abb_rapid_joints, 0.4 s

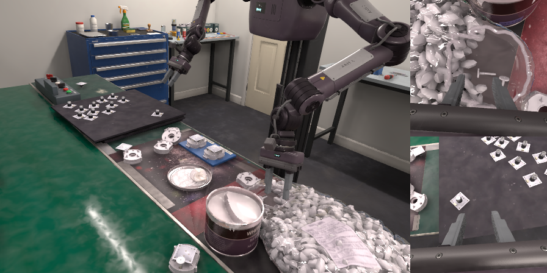R joints 38 85 -90 124 3 -32 -100, 427 -286 152, 66 12 -75, 18 -98 0, 42. L joints 11 67 -38 87 -51 -36 -77, 423 489 56, 19 26 -95, 32 -93 -19, 45. Torso joints 832. Base. Camera 950 965 557, -46 -77 -45, -87 49 5
T_ROB_R: MoveAbsJ [38.5,84.6,-89.6,123.8,3.1,-32.3,-99.6], vmax, fine, tool0;
T_ROB_R: g_MoveTo 41.9;
T_ROB_L: MoveAbsJ [11.4,67.2,-37.6,87.0,-50.8,-36.0,-76.6], vmax, fine, tool0;
T_ROB_L: g_MoveTo 44.5;
Set_torso [832.0];
Set_base [0.0,0.0,0.0];

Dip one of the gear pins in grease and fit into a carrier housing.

T_ROB_L: MoveAbsJ [11.5,66.8,-37.8,86.4,-50.4,-36.0,-77.1], vmax, fine, tool0;
T_ROB_L: g_MoveTo 12.5;
Set_base [0.2,-0.1,0.0];
